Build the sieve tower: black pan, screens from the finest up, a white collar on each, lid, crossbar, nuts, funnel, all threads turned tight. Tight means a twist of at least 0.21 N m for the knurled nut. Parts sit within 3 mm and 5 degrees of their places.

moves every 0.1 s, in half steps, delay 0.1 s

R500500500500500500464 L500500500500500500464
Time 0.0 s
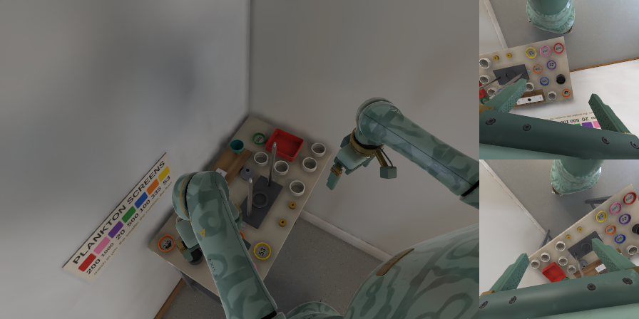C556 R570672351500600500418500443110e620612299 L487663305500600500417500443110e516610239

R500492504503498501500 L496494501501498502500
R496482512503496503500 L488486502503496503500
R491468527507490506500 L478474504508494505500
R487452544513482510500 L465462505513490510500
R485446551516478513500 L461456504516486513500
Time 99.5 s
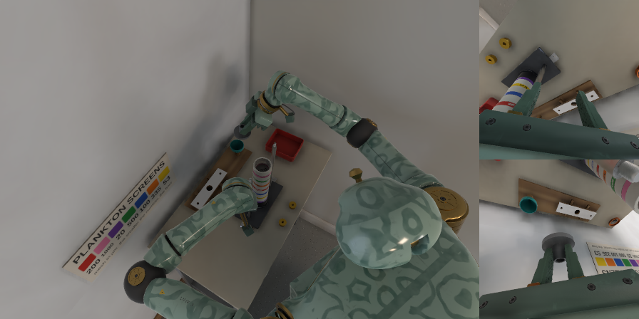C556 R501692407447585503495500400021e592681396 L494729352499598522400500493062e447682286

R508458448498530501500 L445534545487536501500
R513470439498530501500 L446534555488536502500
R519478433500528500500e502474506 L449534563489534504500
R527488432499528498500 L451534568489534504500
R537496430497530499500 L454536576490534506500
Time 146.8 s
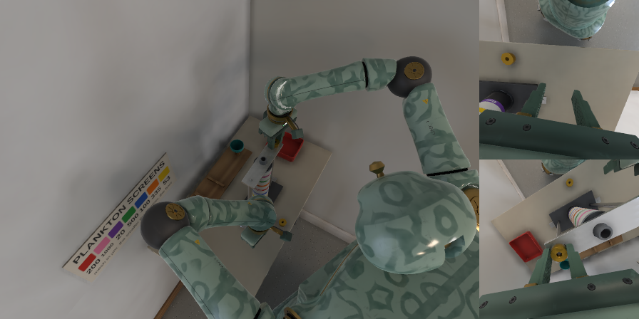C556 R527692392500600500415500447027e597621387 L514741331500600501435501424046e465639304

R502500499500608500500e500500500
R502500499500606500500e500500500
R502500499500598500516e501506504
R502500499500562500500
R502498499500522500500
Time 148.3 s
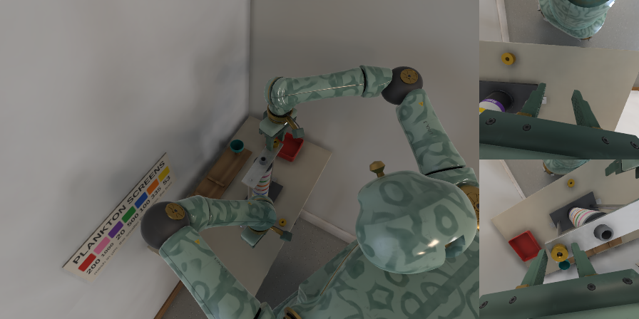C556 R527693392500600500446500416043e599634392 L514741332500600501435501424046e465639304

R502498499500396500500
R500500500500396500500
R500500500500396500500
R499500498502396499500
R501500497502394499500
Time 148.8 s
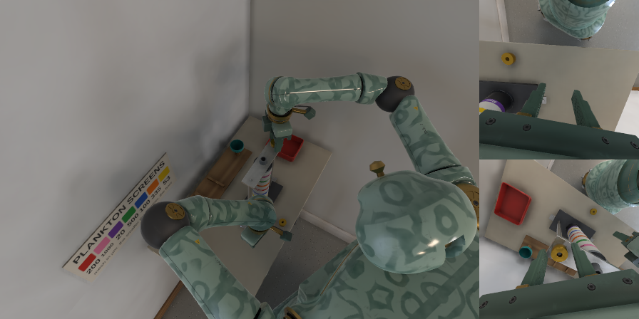C556 R527693392500600500540500408043e599643394 L514741332500600501435501424046e465639304

R501500497500396500500
R500498500500398500500
R500498500500396500500
R501500497500394500500e494540500
R501500497500396500500
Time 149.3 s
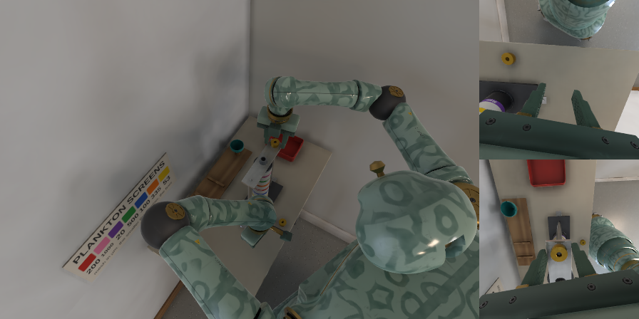C556 R527692392500600500599500485043e598652395 L514741331500600501435501424046e465639304

R500500500500396500500
R500498500501396502500
R499498498501396502500
R502500499502394499500e495514498
R502500499502396499500e497504499
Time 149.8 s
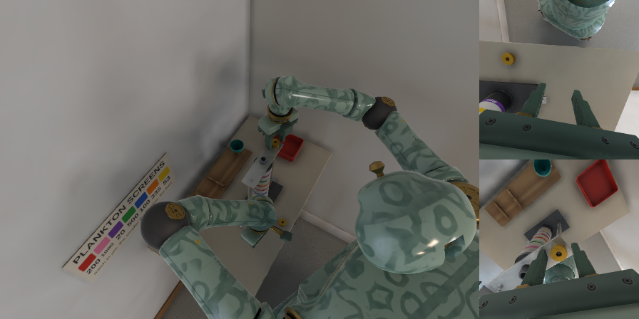C556 R527693392500600500567500574043e596660394 L514741332500600501435501424046e465639304

R499498498500404500500e502502499
R499500498500440500500
R502500499500478500500
hold
hold
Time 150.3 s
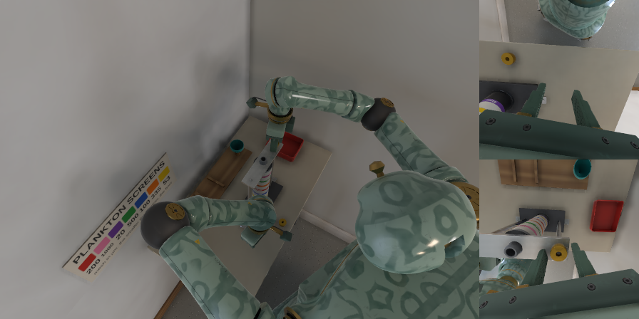C556 R527693392500600500525500597043e596660394 L514741332500600501435501424046e465639304

R499498498500502500478
hold
hold
hold
R500500500500508500493
R500500500500544500504
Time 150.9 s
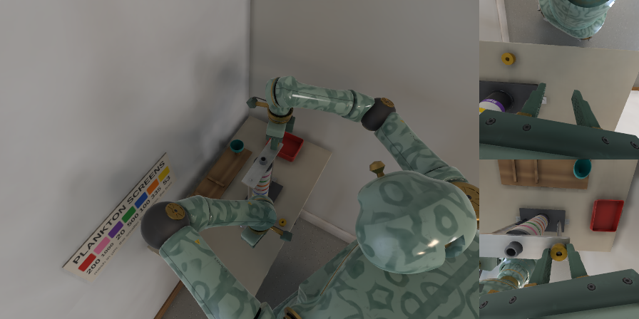C556 R527693392500600500527500596027e596660394 L514741331500600501435501424046e465639304

R500500500500582500500
R500500500500600500500
R500500500500602500500
R500500500500604500500
R500500500500604500500
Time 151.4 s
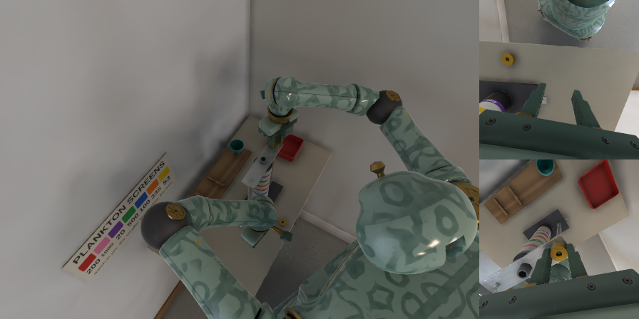C556 R527693392500600500588500548027e598651395 L514741331500600501435501424046e465639304

R500500500500602500500
R500500500500602500500
R502500499500602500500
R502500499500604500500
R502500499500602500500
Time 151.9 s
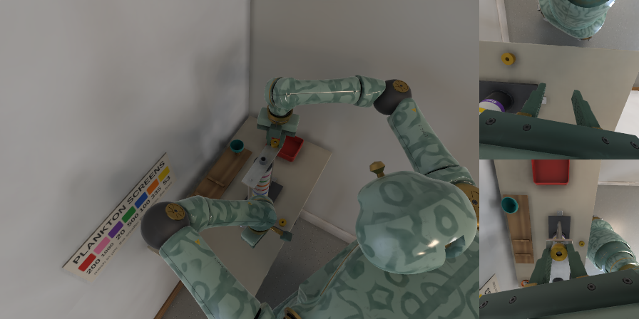C556 R527693392500600500588501453027e599642394 L514741331500600501435501424046e465639304

R502500499499604498500
R502500499499604498500
R502500499500602500500
R502500499500602500500
R504500499500604500500
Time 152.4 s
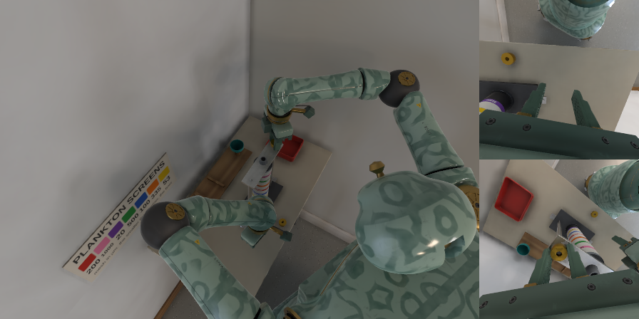C556 R527693392500600500510500401028e599632392 L514741331500600501435501424046e465639304

R500498500500482500500
hold
hold
hold
hold
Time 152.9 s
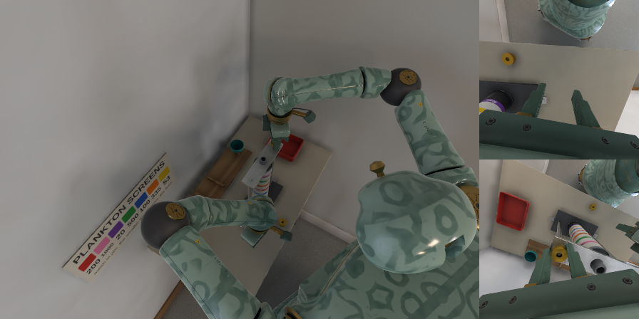C556 R527693392500600500508500400027e599633392 L514741331500600501435501424046e465639304

R500498500501518502500
R500498500501534502500
R500498500500524500500
R500498500500508500500
hold
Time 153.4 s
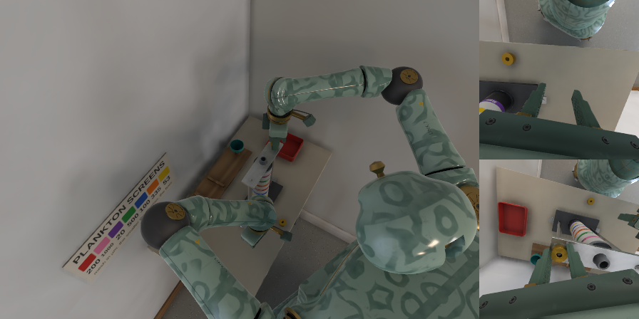C556 R527693392500600500491500400027e599632392 L514741331500600501435501424046e465639304

hold
R500498500500514500500
R500498500500524500500
R498498501500518500500
hold
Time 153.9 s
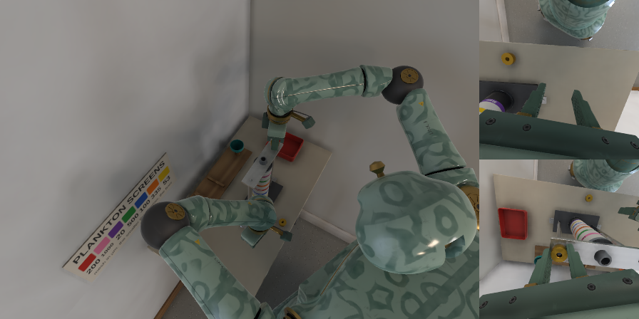C556 R527693392500600500480500402027e599631392 L514741331500600501435501424046e465639304

R500498500
hold
R500498500501502502515
hold
hold
hold
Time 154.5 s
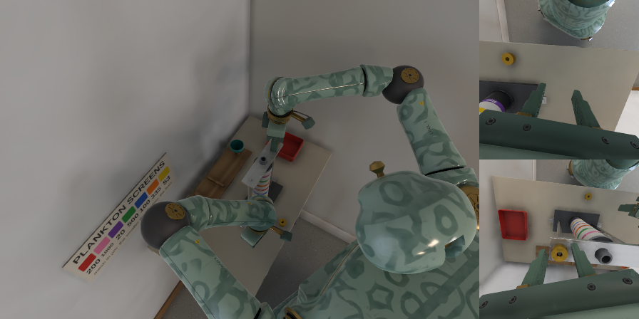C556 R527693392500600500479500402042e599631392 L514741332500600501435501424046e465639304

R499498498500506500500
R499488498500542500500
R501478497500580500500
R502472499500598500500
R502472499500594500500
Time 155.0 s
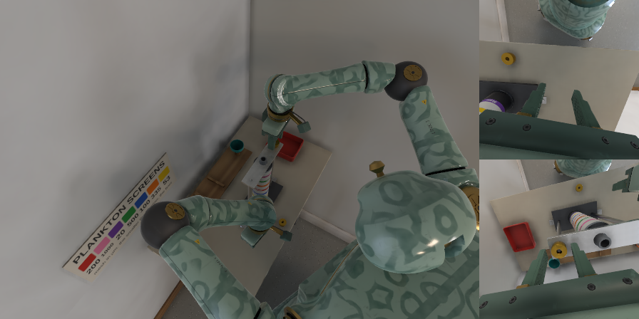C556 R527689392500600500434500425042e599624389 L514741331500600501435501424046e465639304

R500482500500558500500
R500494500500520500500
hold
hold
hold
Le480532486
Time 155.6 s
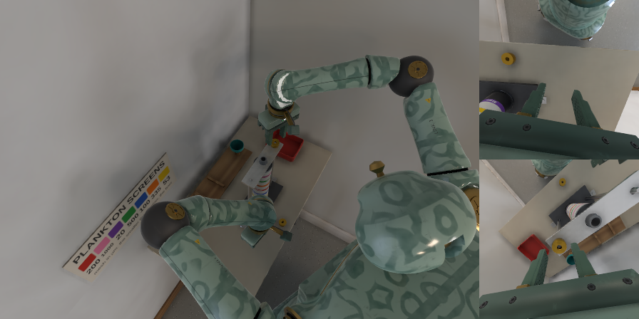C556 R527687392500600500417500445042e598621387 L514741332500600501435501424046e465639304

Le464566473
Le461582466
L499500498e469584465
Le475584464
L499502498e485582467
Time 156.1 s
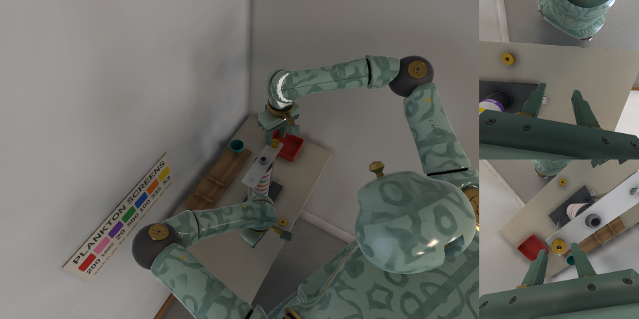C556 R527687392500600500417500444042e598621387 L514741332501600501434501425046e456660296

Le492582469
Re499492496 L499500498e498580468
Le505566474
R501498497
hold
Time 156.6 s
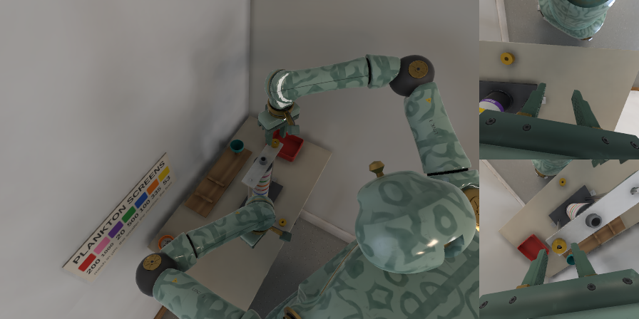C556 R527687392500600500417500445042e598620387 L514741331501600501434501425046e455677289

L500500500
hold
L501500497498500501500
R501488497 L504500500
R501472497 L508500505499500503500
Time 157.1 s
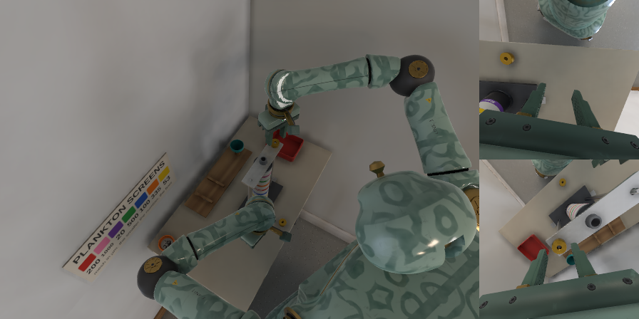C556 R527686392500600500417500445042e598619387 L514741331501600500434501425046e455677289

R499468503 L515502511499498503500
R497474508501498502500 L524506517
R493502520503494503500 L531514524500494500500
R489532532508492505500 L536520531500492500500e533522530
R483558545512488508500 L533522536500492500500
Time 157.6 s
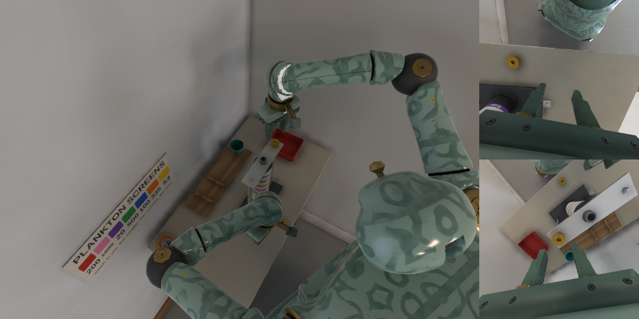C556 R526683395498600502418500442042e598620387 L520744336499600499437499422046e462679297

R479570557513480512530 L532524539500490500500
R478576564517476515500 L533524541502490499500
R477576567520476518500 L534520543502490499500
R474574566519476521500 L535518540502490499500
R470572565519476521500 L536518537502490499500
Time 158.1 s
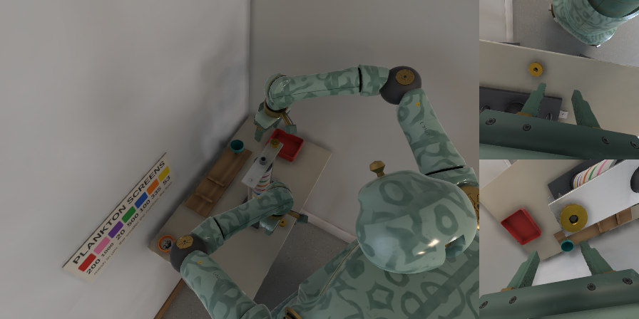C556 R520703412484598515431500427072e599637393 L529750347499600499444499417046e473684306

R466574561517478521500 L533518530500492500500
R460578556517482521500 L528520521
R454580546515486522500e485568499 L520516512502498499500
R447580534515488522500e472566494 L513510506
R442580522514490518500e462568485 L505504502
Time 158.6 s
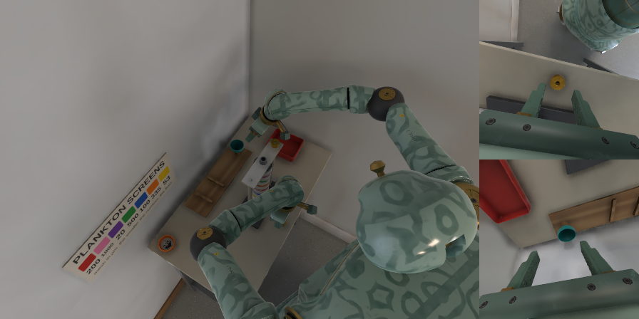C556 R509724427464590524445500417072e595656394 L537755354500600499449499414046e481687310

R439576513510492515500e447568475
R448562505
R463540499
R480520497 L502500499
R493506498501500502500
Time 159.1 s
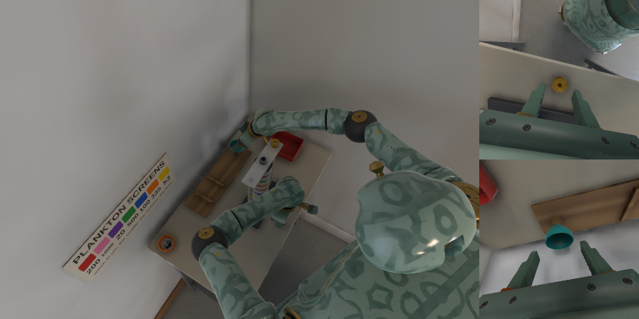C556 R496741429455585527449500414072e583669388 L537755354500600500449500414046e481687310

hold
hold
L503514497
L504526494
L504526494
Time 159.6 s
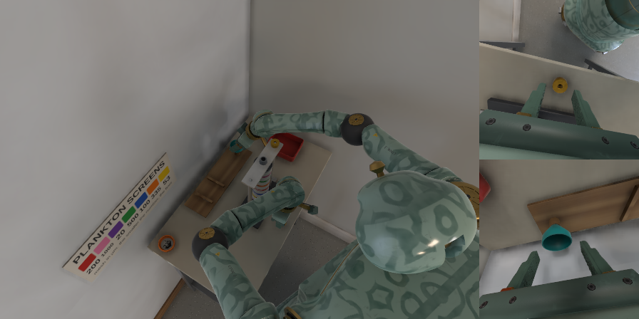C556 R496741429455585527449500414072e583669388 L538758354500600500449500414046e482689309

L501520497
L500512500
hold
hold
L502500499500500500475
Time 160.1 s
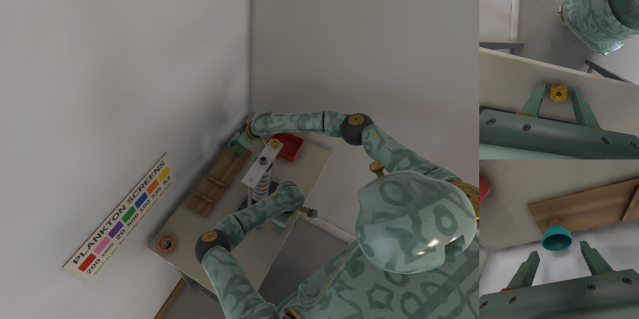C556 R496741429455585527449500414072e583669388 L538762353500600500449500414046e483691308

hold
hold
L499498498
L499496498
L500482500500500500494
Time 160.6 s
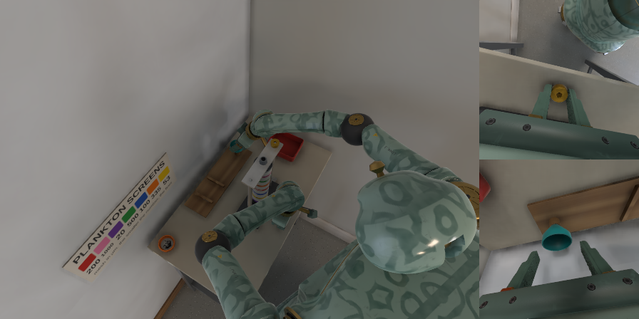C556 R496741429455585527449500414072e583669388 L538762353500600500449500414027e483691308

L497462499
L487434494500496500500
L477412490500492500500
L467404483500490500500
L461406477498488501500
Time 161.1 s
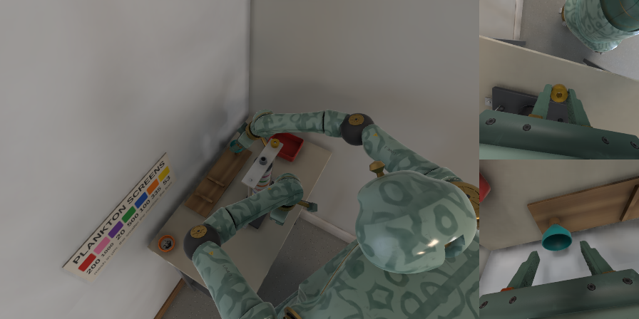C556 R496741429455585527449500414072e583669388 L533743351500600501453501412027e474679309

L456408470498486501500e447438480
L452412461500486500500
L448420449498484501500
L445424446497480499500
L442424460497480499500
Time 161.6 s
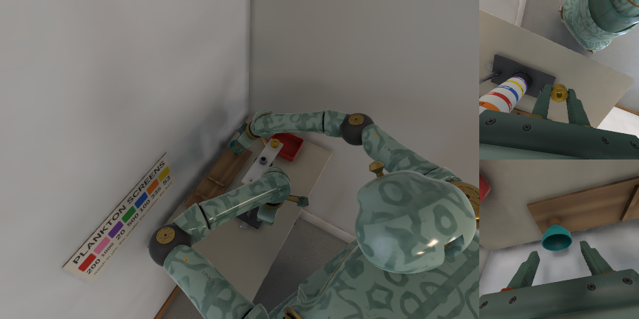C556 R496741429455585527449500414072e583669388 L519720340500600501467501406027e459661300

L441420482498480501500
L446414510498478501500
L452410531500476500500e498408484
L458412546500476500500e510402492
L465414554500478500500
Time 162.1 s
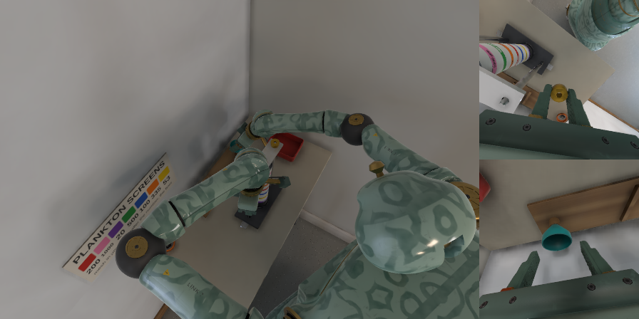C556 R496741429455585527449500414072e583669388 L505698344500600500487500401027e455639292

L478424560500482500500
L492442561503486501500
L506466549503492501500
L517488532500496500500
L513498516
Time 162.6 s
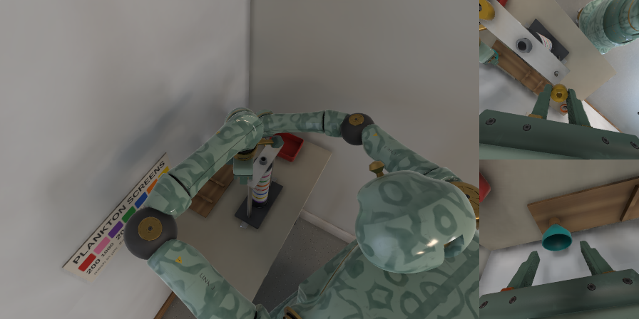C556 R496741429455585527449500414072e583669388 L504685358500600499498499400027e463630299

hold
hold
hold
hold
Le507476495
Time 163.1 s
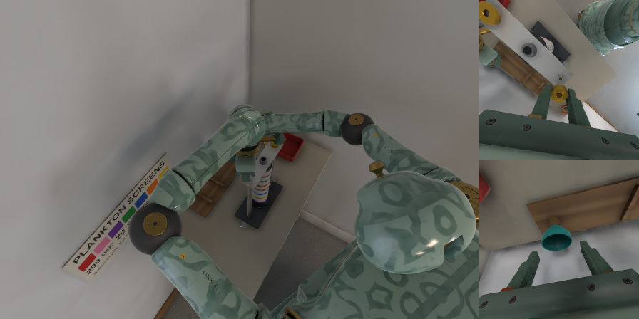C556 R496741429455585527449500414072e583669388 L505685359500600500498500400027e463630299

Le514456492
L502496499e520446490
Le526442490
Le531442490
Le526458494
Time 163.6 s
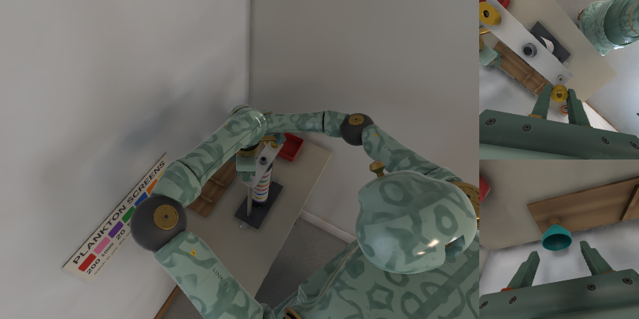C556 R496741429455585527449500414072e583669388 L505685359500600499499499400027e469616297

hold
hold
hold
L513506499
L523514498
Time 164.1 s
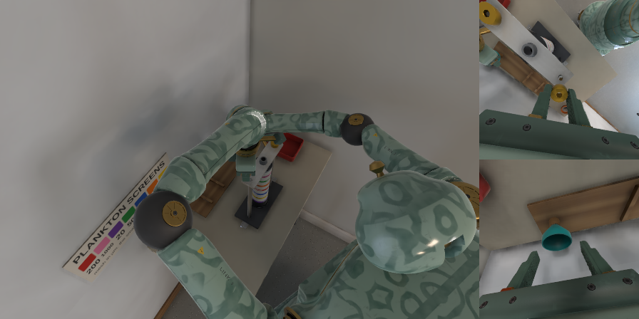C556 R496741429455585527449500414072e583669388 L505686359500600499499499400027e471614297

L519520499
L508522499
L502520499502500499500
L499514498
L499510498
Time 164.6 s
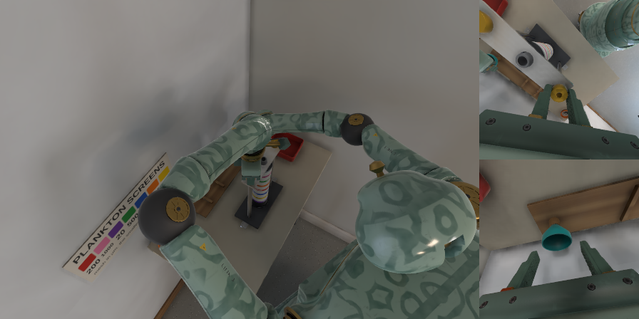C556 R496741429455585527449500414072e583669388 L508691359500600500499500400027e471616299

L502506499
hold
hold
L500500500501544502500
L499500498501590502500
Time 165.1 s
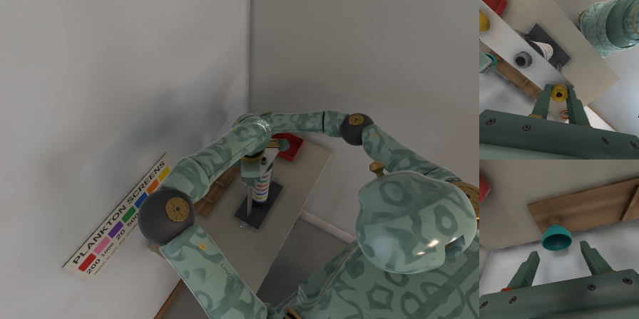C556 R496741429455585527449500414072e583669388 L508692359500600500485500401027e470618300

L499500498500606500500
L501500497500606500500
L501500497501604502500
L499500498501606502500
L499502498500606500500
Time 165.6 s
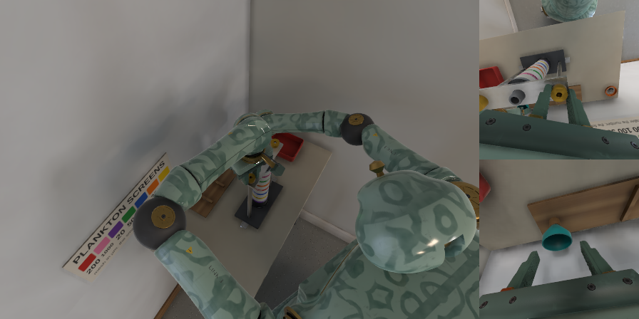C556 R496741430455585527449500414072e583669388 L508692359500600500408500460027e465630301

L499502496499604503500
L499502496499606503500
L499502496501606502500
L499502496500606500500e495548508
L499502496499606503500
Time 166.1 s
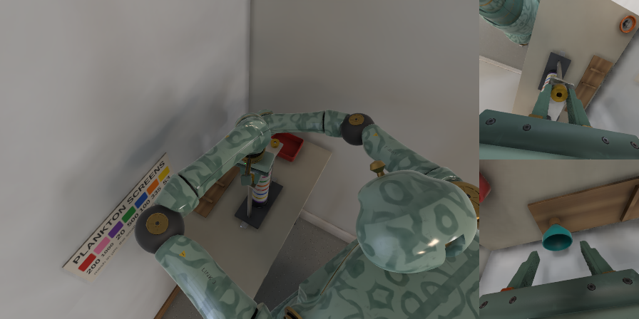C556 R496741430455585527449500414072e583669388 L508692359500600500417500556027e462641302

L499502496501606502500
L499502496500606500500
L499502496501604502500e503546507
L499502496501604502500
L499502496501606502500
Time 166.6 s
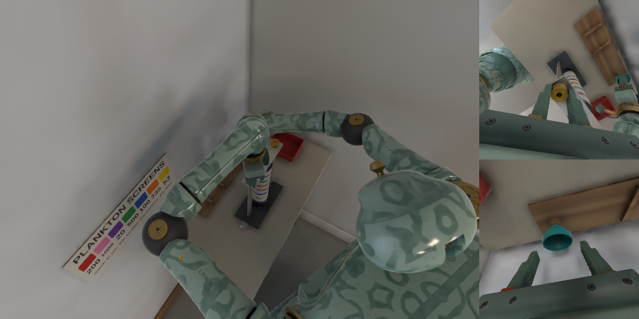C556 R496741430455585527449500414072e583669388 L508692359500600500503500600027e463652304

L499504496501606502500e507544508
L497504497500608500500
L499504496500606500500e503518501
L499504496501606502500e499500498
L499504496499606503500e500502500
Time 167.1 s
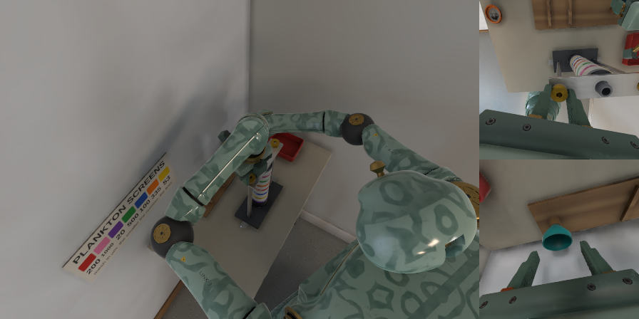C556 R496741429455585527449500414072e583669388 L508692359500600501586500551027e464658305

R499500498 L499504496498608501500e500504500
L499504496498606501500e499502498
L499504496500606500500e499500498
L499504496500606500500e497498499
L499504496499606503500e500502500
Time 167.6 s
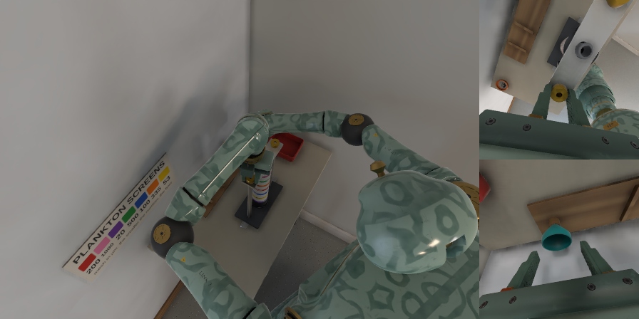C556 R496741429455585527449500414072e583669388 L508692359500600500589500454027e464658305

L499504496499598503516e500502500
L499504496500560500500
L499500498500522500500
hold
L502498499500492500500
